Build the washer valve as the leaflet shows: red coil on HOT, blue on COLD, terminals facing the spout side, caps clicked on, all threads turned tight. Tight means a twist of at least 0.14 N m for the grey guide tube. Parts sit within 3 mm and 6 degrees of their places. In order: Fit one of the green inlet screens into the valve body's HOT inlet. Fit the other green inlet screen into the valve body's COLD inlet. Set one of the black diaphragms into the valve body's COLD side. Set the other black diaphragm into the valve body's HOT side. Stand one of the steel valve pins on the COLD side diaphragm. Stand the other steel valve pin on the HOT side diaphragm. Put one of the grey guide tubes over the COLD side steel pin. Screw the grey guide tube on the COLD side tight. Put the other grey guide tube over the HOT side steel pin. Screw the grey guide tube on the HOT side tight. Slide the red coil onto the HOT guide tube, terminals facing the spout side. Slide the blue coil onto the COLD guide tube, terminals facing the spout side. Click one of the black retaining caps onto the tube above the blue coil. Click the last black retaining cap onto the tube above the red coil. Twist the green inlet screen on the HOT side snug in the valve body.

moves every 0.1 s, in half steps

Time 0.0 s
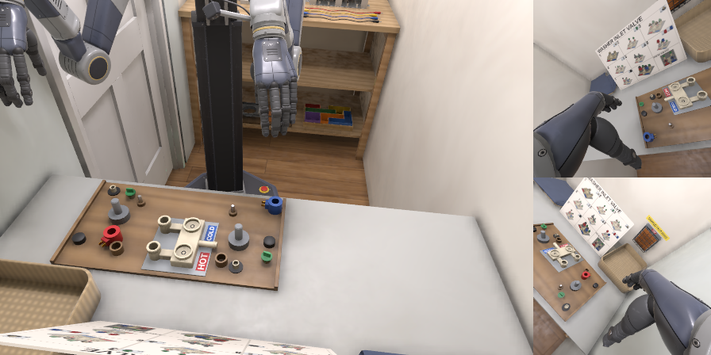C543 R391587409500600500517500402096t515488623i521606624m504606625r487607622l472604602e389602469 L502595404500600500482500598096t515512623i521394624m504394625r487393622l472396602e515602478

R502498502 L502498502
B502503500
B508509500
B516518500
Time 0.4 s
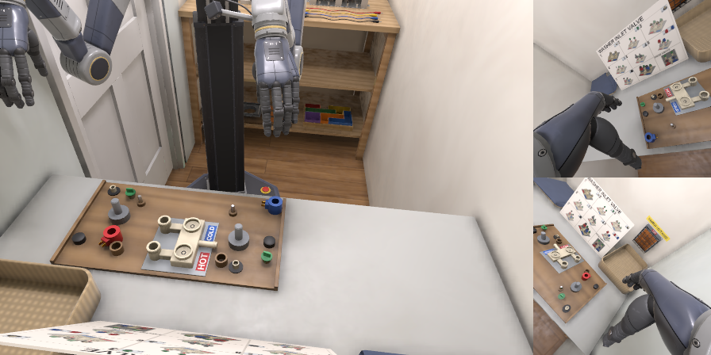C543 R393587408501600500517500402096t515488623i521606624m504606625r487607622l472604602e391602468 L504595403500600500482500598096t515512623i521394624m504394625r487393622l472396602e517602477

B524527499
B530535499
R508498499 L508502499 B535541500
B539545500
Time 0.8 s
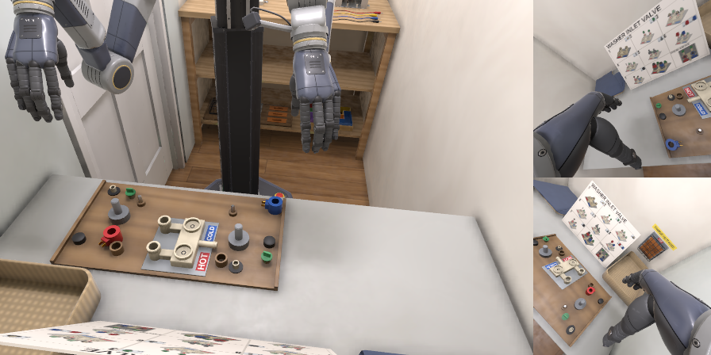C543 R412587396500600501517501402096t515488623i521606624m504606625r487607622l472604602e407602458 L523596391500600501482499598096t515512623i521394624m504394625r487393622l472396602e533602467

B542548499
B542549499
B542548499
B540545499
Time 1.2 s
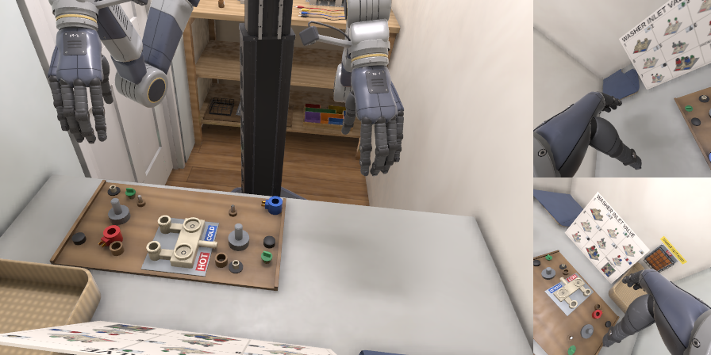C543 R435586382500600501517501401096t515488623i521606624m504606625r487607622l472604602e431602444 L547595377500600501483499598096t515512623i521394624m504394625r487393622l472396602e557602453

B536541499
B530536500
B524529500
B518520500
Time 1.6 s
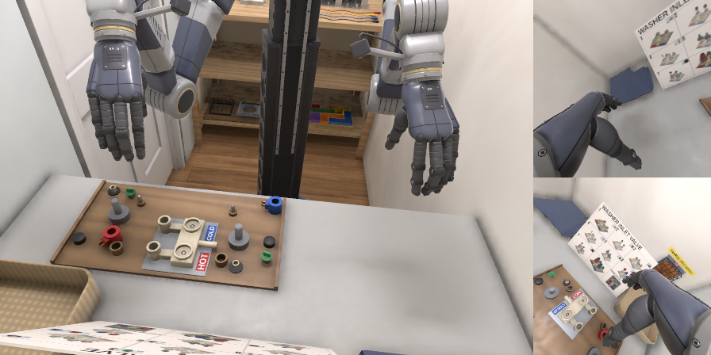C543 R452586372500600501517501401096t515488623i521606624m504606625r487607622l472604602e449602433 L564596367499600501483499598096t515512623i521394624m504394625r487393622l472396602e575602442

B510511500
hold
hold
hold
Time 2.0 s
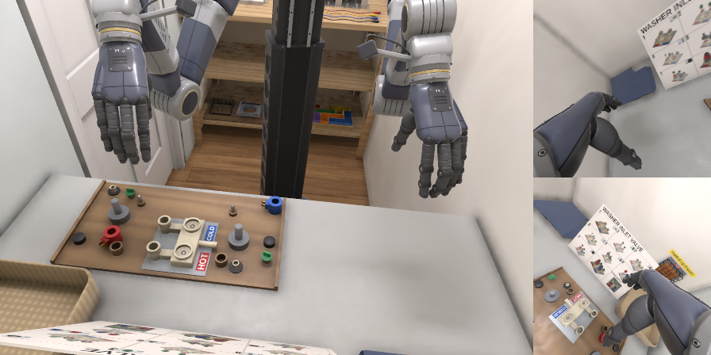C543 R453586372500600500517500401096t515488623i521606624m504606625r487607622l472604602e452602431 L564595366500600500483500599096t515512623i521394624m504394625r487393622l472396602e578602440

hold
hold
hold
hold
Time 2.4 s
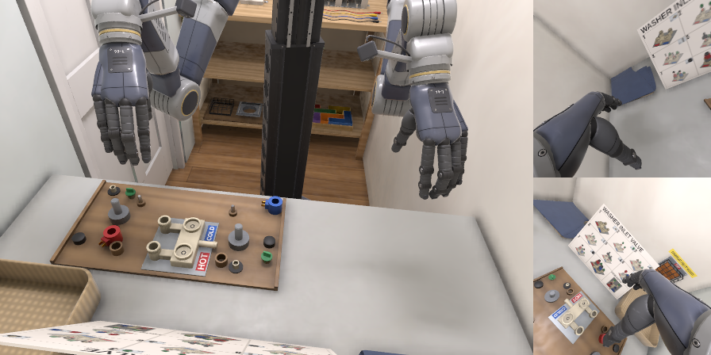C543 R453587371500600501517501401096t515488623i521606624m504606625r487607622l472604602e452602431 L565596366500600501483499598096t515512623i521394624m504394625r487393622l472396602e578602440

hold
hold
hold
R502502502 L502504502
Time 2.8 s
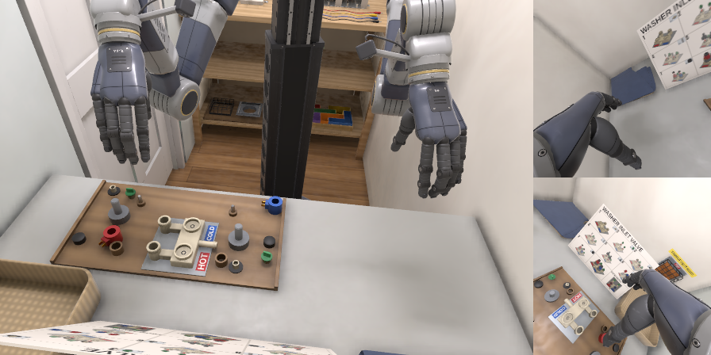C543 R453587371500600500517500401096t515488623i521606624m504606625r487607622l472604602e452602431 L565595366500600500483500598096t515512623i521394624m504394625r487393622l472396602e578602440

R504514502e500516498 L504516502e500516498
R502532502e500534498 L502532502e500534498
R502544502e500544500 L502542502e500544500
R500544502e502544502 L500544502e500544502
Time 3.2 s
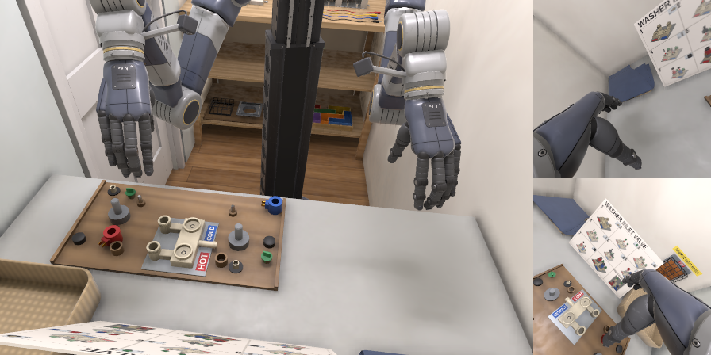C543 R453593371500600501517501401096t515488623i521606624m504606625r487607622l472604602e452609432 L565602366500600501483499598096t515512623i521394624m504394625r487393622l472396602e578608440

R500538504e500540500 L500540504e500540500
R502526504e497530494 L502526504e500530496
hold
L502500502
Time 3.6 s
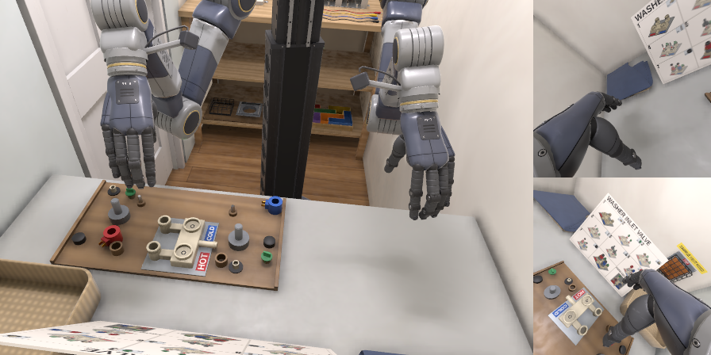C543 R453599371500600501517501401096t515488623i521606624m504606625r487607622l472604602e452615431 L565608366500600500483500599096t515512623i521394624m504394625r487393622l472396602e578615440

hold
hold
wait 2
Rr500497501
Ri501500500m501500500r500476499l501488505
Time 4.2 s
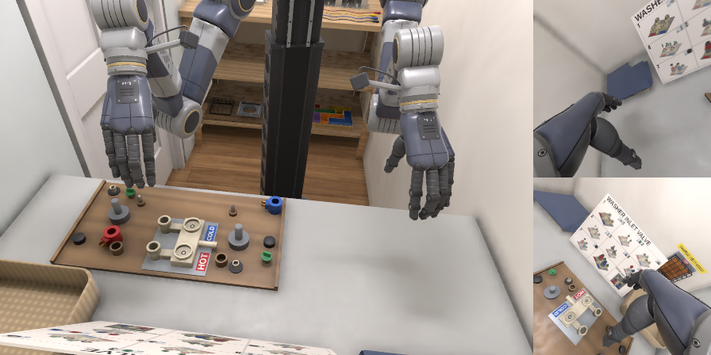C543 R453599371500600501517501401096t515488623i521606624m504606625r487606622l472604602e452615431 L565608366500600501483499598096t515512623i521394624m504394625r487393622l472396602e578615440

Ri502500500m502500500r501442481l505457504
Ri502500500r502441455l507438480
Rr503464451l505451456
Rl503479459
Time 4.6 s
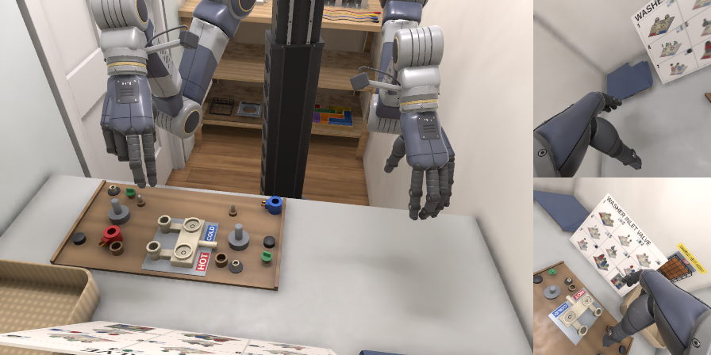C543 R453599371500600501517501401096t515488623i523605624m506606625r489541581l478540584e452615431 L565608366500600501483499598096t515512623i521394624m504394625r487393622l472396602e578615440

Rl501498479
Rl500501492
R506502501t500505501i500491501m500494500r500500495l500501495 L506498499
R520512500500504500500t500512501i500485501m500488500 L517494490
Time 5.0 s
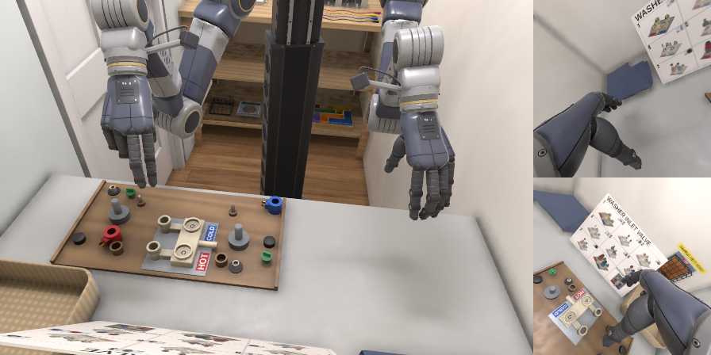C543 R453599371500600500517500401096t515489623i523603625m506605625r490540569l479539561e452615431 L565608366500600501483499599096t515512623i521394624m504394625r487393622l472396602e578615440

R536522497500506500500t500512501i501486500m500488500 L530486479498502502500
R546528496500508500500t500513500i501489500m500488500 L542476470
R548532496500510500500t500512500i500488500m500488500 L543466468496502502500
R546534496500512500500t500513500i500487500m500488500 L530460479
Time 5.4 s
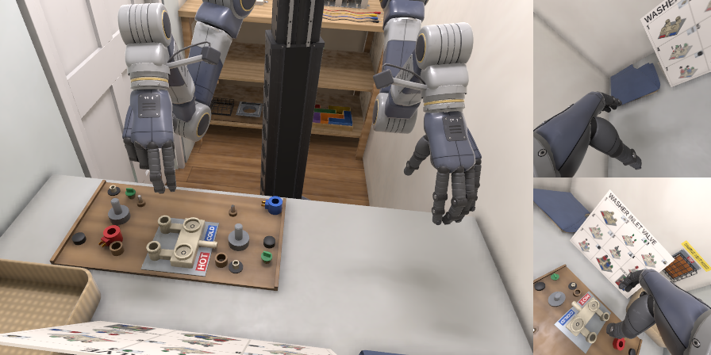C543 R462606370500600501511501401066t515506624i524585625m506588625r490540566l479539559e458619435 L572603359498600499484500599096t515512623i521394624m504394625r487393622l472396602e580611435

R544532494498512500500t500512500i500488500m501488500 L515464491498502500500
R546532494498512500500t500511500i500488500m501488500 L506480499
R546534496500512500500t500510500i500488500m500488500
R546532496500510500500t500509500i500495500m500488500
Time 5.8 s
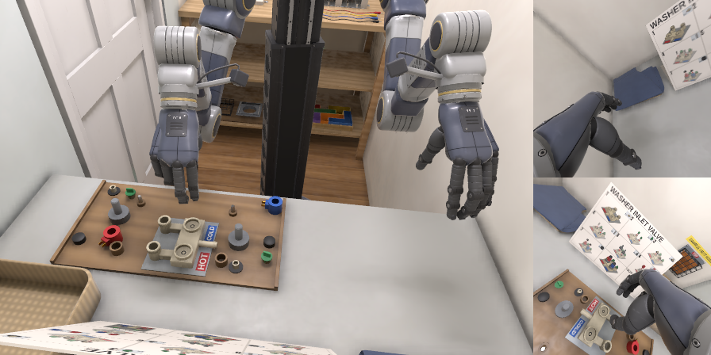C543 R472613368500600500501500400036t515520624i524569626m507573625r490540566l479539559e464624439 L574599358498600499485501599096t515512623i521394624m504394625r487393622l472396602e581608432

R546532496500510500500t500510500i500495500m500495500
R546534494500512500500t500503500m500495500
R546534494500512500500t500504500
R546534496498512500500t500502499i500498499m500497499
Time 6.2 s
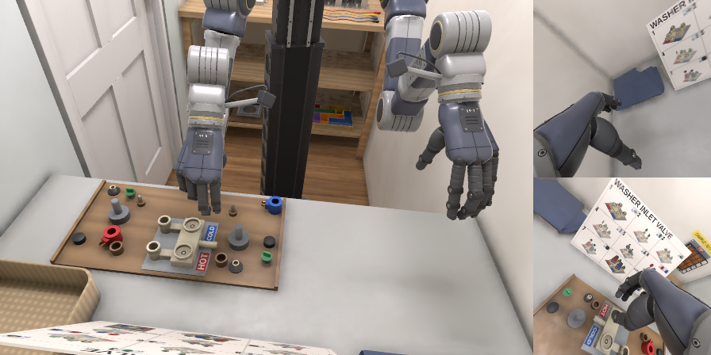C543 R481621367500600501493501400022t515527625i524564626m506565626r490540566l479539559e469626443 L574599358498600499485501599096t515512623i521394624m504394625r487393622l472396602e581608432

R544534496498512500500t500501500i500500499m500499500
R544534494500510500500t500502500i500499500m500498500
R544534494500510500500t500506499i499498500m500497499r500500498l500500499
R544536496500512500500t501510497i499495499m500495498r500500497l501500497
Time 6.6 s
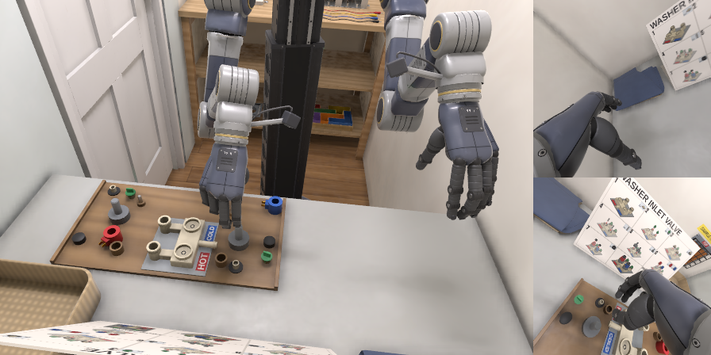C543 R491629365500600500485500401017t515530624i524562625m506563625r490540566l479539559e473628446 L574599358498600499485501599096t515512623i521394624m504394625r487393622l472396602e581608432

R544536494500512500500t500499500i500501500m500501500r500500501l500500501
R544536494500510500500m500503501r500500502
R542538496498510500500l500500502
R540538497498512500500
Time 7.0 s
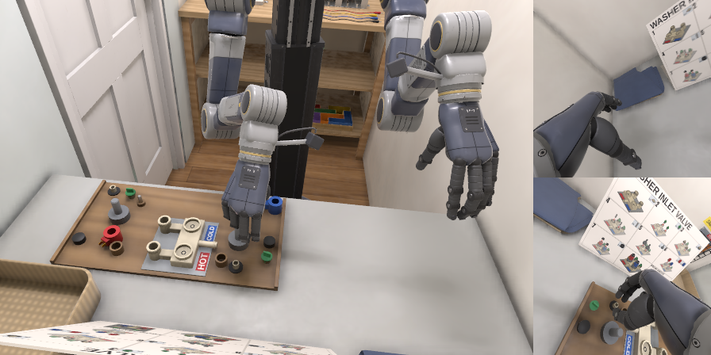C543 R500637364500600500476500403018t515530624i523563625m506563625r490540566l479539560e476629447 L575599358498600499485501599096t515512623i521394624m504394625r487393622l472396602e581608432

R536538497500512500500 L500498502
R528536498500508500500
R520530498500504500500
R512516499
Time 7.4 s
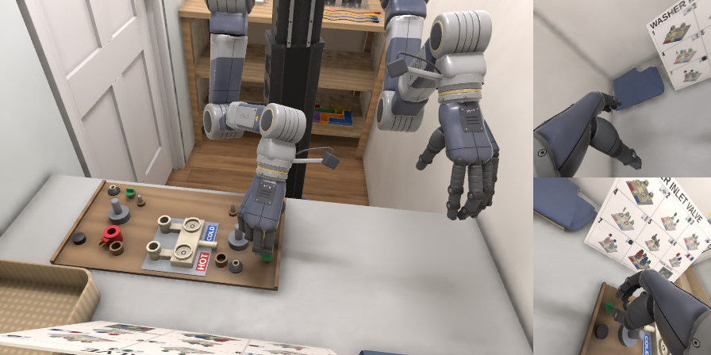C543 R507645363500600500470500405019t515530624i524563625m506564625r490540566l479539560e477629448 L575599358498600499485501599096t515512623i521394624m504394625r487393622l472396602e581608432

R504504502
hold
hold
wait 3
L500498504
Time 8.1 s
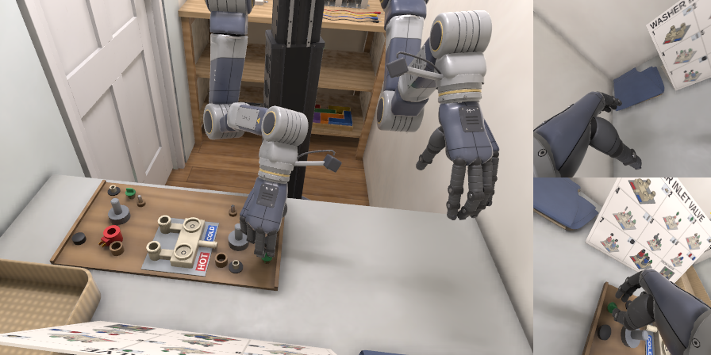C543 R507646362500600500470500405019t515530624i524563625m506564625r490540566l479539560e477629448 L575599358498600499485501599096t515512623i521394624m504394625r487393622l472396602e581608432

R500498504
hold
hold
R496512500500502500500t500501500m500499500
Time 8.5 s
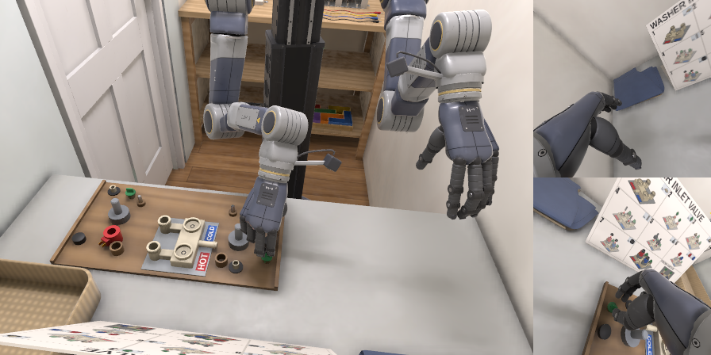C543 R507646363500600500470500405019t515530624i524563625m506564625r490540566l479539560e477629448 L575599358498600498485501599096t515512623i521394624m504394625r487393622l472396602e581608432

R492524499500504500500t500505500i500496500m500495500
R492528499
R496524500i500496500m500495500
R498516502498500500500t500504500i500496500m500495500
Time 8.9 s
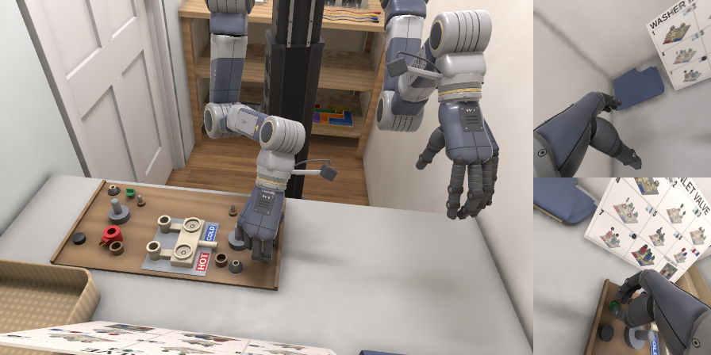C543 R506651362500600500468500405010t515534624i524560625m506559625r490540566l479539560e477630451 L574599358498600499485501599096t515512623i521394624m504394625r487393622l472396602e581608432

R500508502i500496500m500495500
Rt500503500i500496500m500495500
Rt500504500i500496500m500495500
Ri500496500
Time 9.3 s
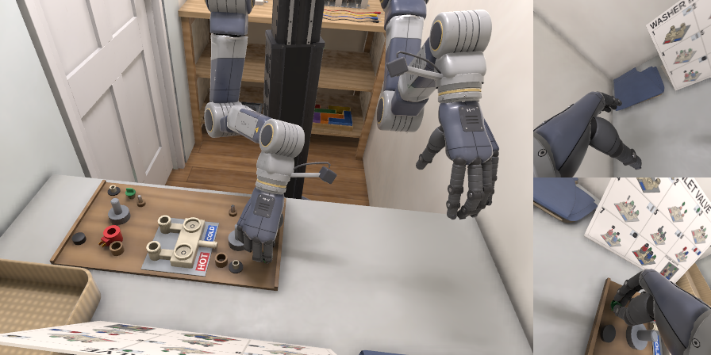C543 R506652362500600500468500405002t515537624i524555625m507553626r490540566l479539560e477630452 L575599358498600499485501599096t515512623i521394624m504394625r487393622l472396602e581608432

Rt500499500m500499500
R500492502t500505498i499499499m500498498r500500499l500500499
R498482502500498500500t501508497i499499499m499497498r500500497l500500497
R486462503500480500500l501500497
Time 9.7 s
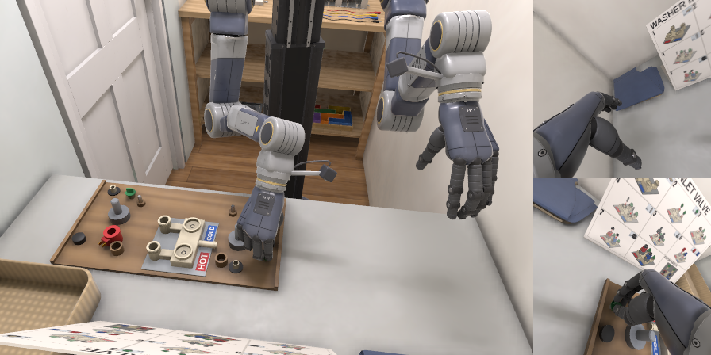C543 R506651362500600500469500405001t515537624i523554625m507552625r490540565l479539559e477630451 L575599358498600499485501599096t515512623i521394624m504394625r487393622l472396602e581608432

R468446503500460500500i500497499m499496499r500500497
R442450503500442500500t500504499m500497499r500500497l501501498
R420464505500428500500i499496499r500500497l500500498e469500509
R410480504498422500500r500500497l500500498
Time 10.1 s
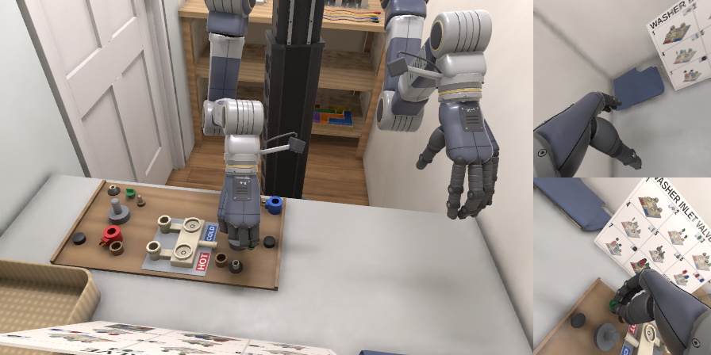C543 R497642362500600500502500400000t515540623i524554625m506550625r490540562l479540556e473630453 L575599358498600498485501599096t515512623i521394624m504394625r487393622l472396602e581608432

R406490504498420500500r500501498l500501498
R408496504500418500500
R408496504500420500500r499501499l500501499
R408498504500420500500r499501499
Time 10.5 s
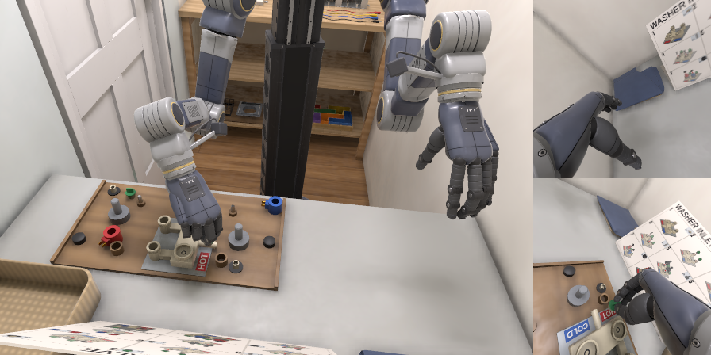C543 R474640363500600500564500423000t515540624i523554625m506550624r490541559l479541553e463626447 L574599358498600499485501599096t515512623i521394624m504394625r487393622l472396602e581608432

R408498506500420500500
R410500504498420500500
R416502503498424500500
R434504504500442500500
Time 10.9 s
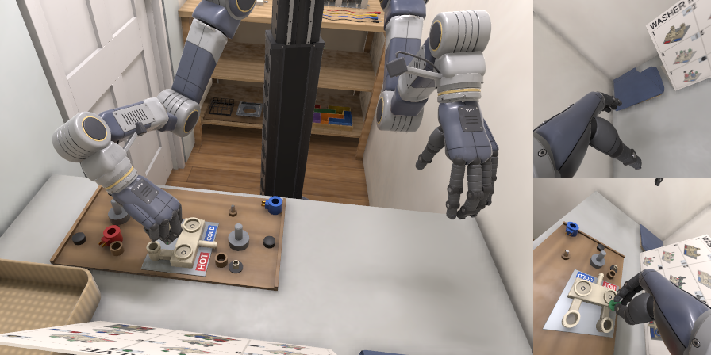C543 R454640363500600500596500472000t515540624i523553625m506550624r490541559l478541553e449615435 L574599358498600498485501599096t515512623i521394624m504394625r487393622l472396602e581608432

R458504504500462500500
R480502504500480500500t500503499
R494500503t500501500i500498499
R500500502500498502500r500500501l500500501
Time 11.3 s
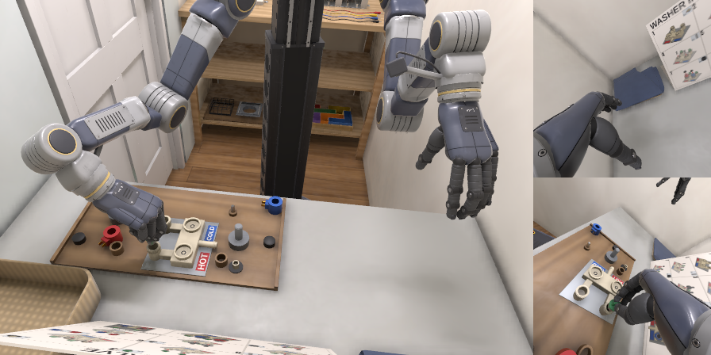C543 R448641364501600500599499490000t515540624i523553625m506550624r490541559l478541553e444610431 L574599358498600498485501599096t515512623i521394624m504394625r487393622l472396602e581608432

Rt500502500
hold
hold
hold
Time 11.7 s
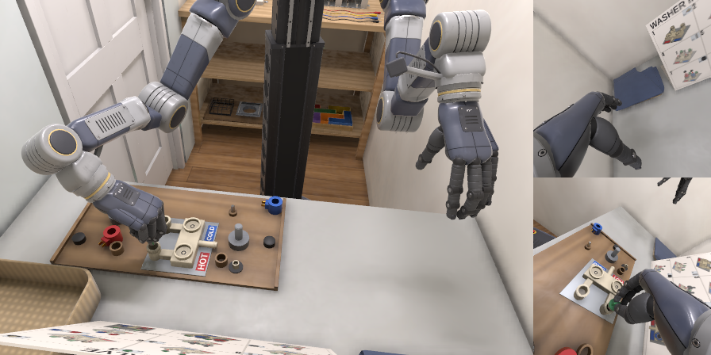C543 R448641364500600500600500490000t515540624i524553625m506550624r490541560l478541554e444610431 L574599358498600499485501599096t515512623i521394624m504394625r487393622l472396602e581608432

hold
R502498504
hold
R502498504
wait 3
R500498502498504496500
R498500504495508490500
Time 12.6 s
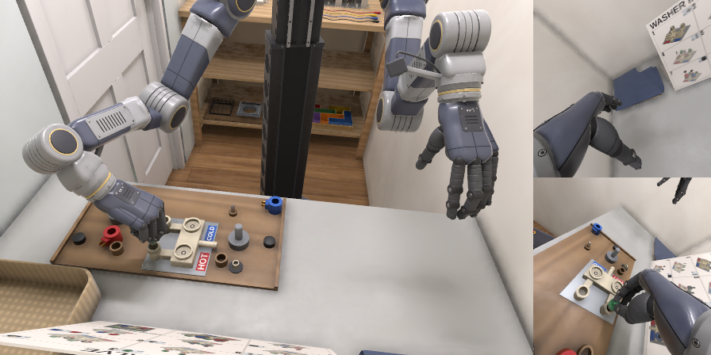C543 R448641364501600500599499489000t515540624i524553625m506550624r490541560l478541554e445611432 L574599358498600499485501599096t515512623i521394624m504394625r487393622l472396602e581608432

R497502506495510488500
R498502504495508490500
R500504502497506494500
R500506502
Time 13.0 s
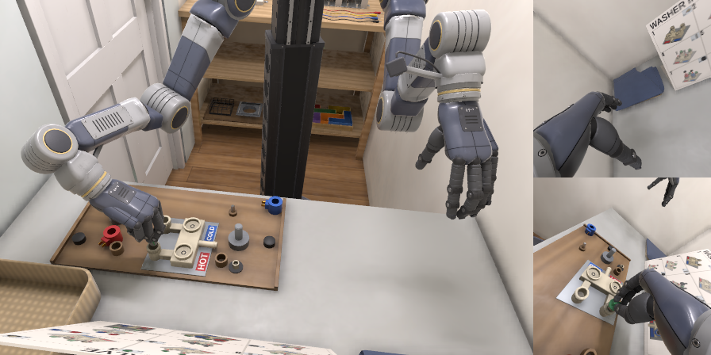C543 R447642364508600496598491483000t515540624i524553625m506550624r490541560l478541554e445612434 L574599358498600499485501599096t515512623i521394624m504394625r487393622l472396602e581608432

R500506502
R502506504
R502508504t501503499
R502508502
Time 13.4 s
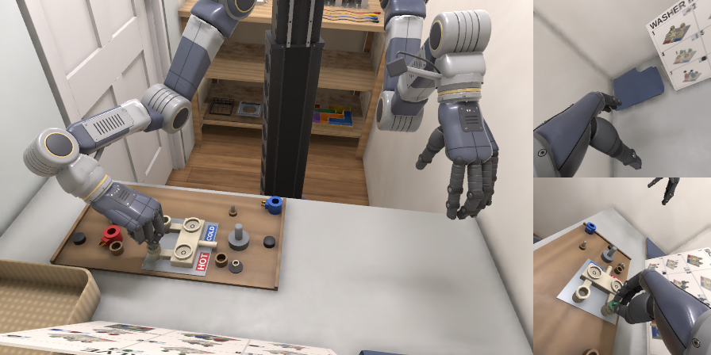C543 R447644364508600496598491483000t515540624i524553625m506549624r490541560l478541554e446613434 L574599358498600499485501599096t515512623i521394624m504394625r487393622l472396602e581608432

R502506502i499497499
R502506502
R500508502
R502508504
